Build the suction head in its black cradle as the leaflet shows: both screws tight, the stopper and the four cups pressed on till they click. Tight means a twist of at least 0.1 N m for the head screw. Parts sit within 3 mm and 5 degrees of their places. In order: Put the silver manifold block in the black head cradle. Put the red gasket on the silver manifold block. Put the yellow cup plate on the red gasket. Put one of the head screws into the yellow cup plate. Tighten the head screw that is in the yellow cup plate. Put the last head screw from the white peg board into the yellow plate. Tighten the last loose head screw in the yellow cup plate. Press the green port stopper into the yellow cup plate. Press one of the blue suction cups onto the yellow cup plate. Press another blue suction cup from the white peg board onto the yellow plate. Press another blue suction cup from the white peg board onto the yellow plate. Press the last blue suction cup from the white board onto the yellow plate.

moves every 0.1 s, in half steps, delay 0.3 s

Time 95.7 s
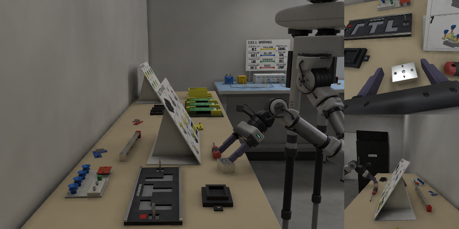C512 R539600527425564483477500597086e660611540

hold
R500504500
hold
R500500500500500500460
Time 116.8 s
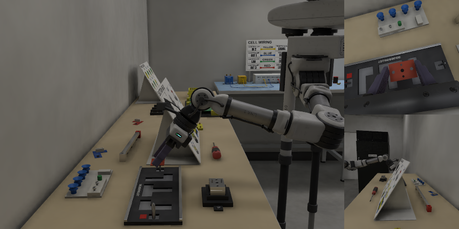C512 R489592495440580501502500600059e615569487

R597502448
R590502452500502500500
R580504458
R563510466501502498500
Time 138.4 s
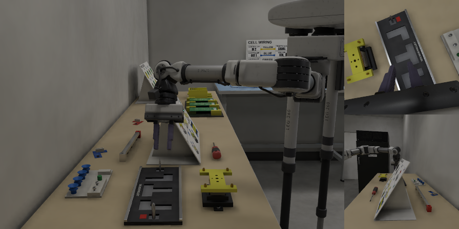C512 R486582491492591458402500518028e569527470

B533529474
B527524479
B520518485
B512511490
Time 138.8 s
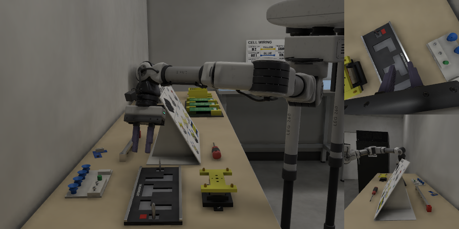C512 R472582487488591459404500527028e552527458

hold
hold
hold
hold
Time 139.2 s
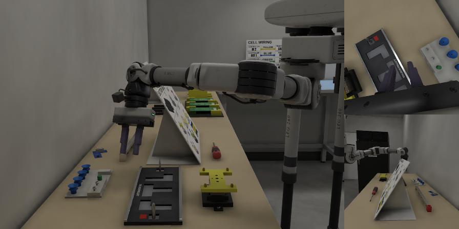C512 R466582485487591460405500530028e547527454

hold
hold
hold
R484508504507498498500
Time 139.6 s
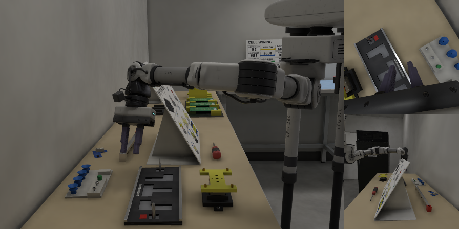C512 R467582486487591460405500530028e547527454

R464516509513494497500
R446526514520492495500
R435532517526490495500
R426534519531488494500
R426538519531488494500
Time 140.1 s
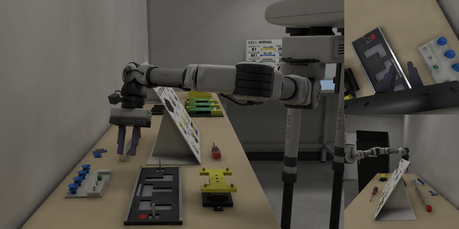C512 R462584487490593466404499527028e542530457

R439542518529488493500
R453542514524490494500
R473540509519492497500
R488534507515494500500
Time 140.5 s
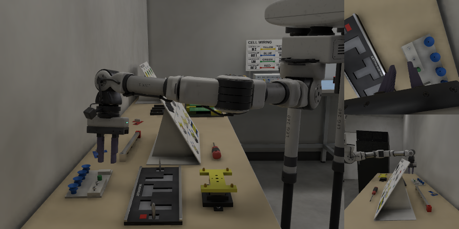C512 R448591490496599484402499520028e533537464

R498520501
R500506500502500501500
hold
hold
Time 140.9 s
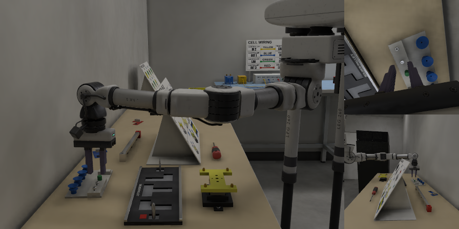C512 R441600493500600500401500513028e529545469

R498514499500500500492
R498526499
R500530500
R500524500
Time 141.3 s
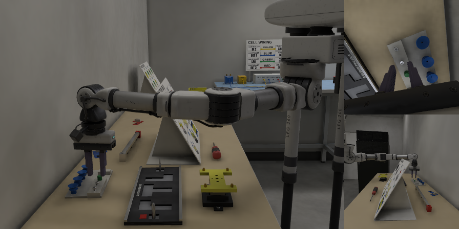C512 R441601493500600500401500513028e529545469

R500514500
hold
hold
R500500500500500500480
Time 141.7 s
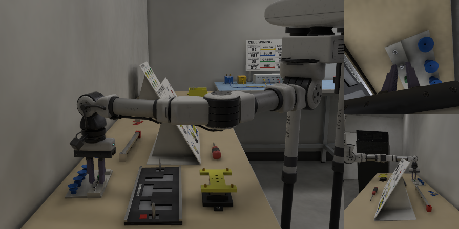C512 R441606493500600500401500513020e529548469

hold
hold
hold
R500496500
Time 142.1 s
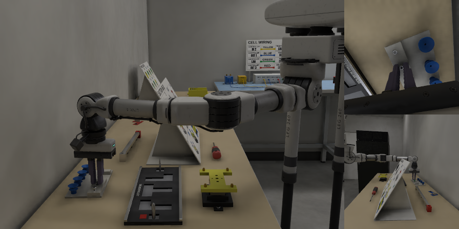C512 R441606493500600500401500513009e529548469

R500480500
R500458500
R500434500500496500500
R506420500500494500500
R537428496500492500500
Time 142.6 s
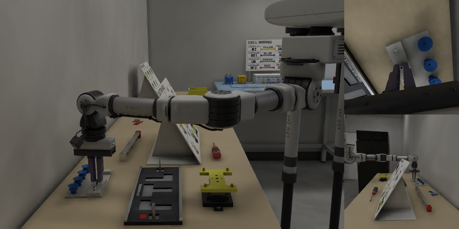C512 R441603493500600500401500513009e529547469

R570448488501488498500
R594472484501486498500
R602490483501488498500e578502428
R606498484501490498500e581508433
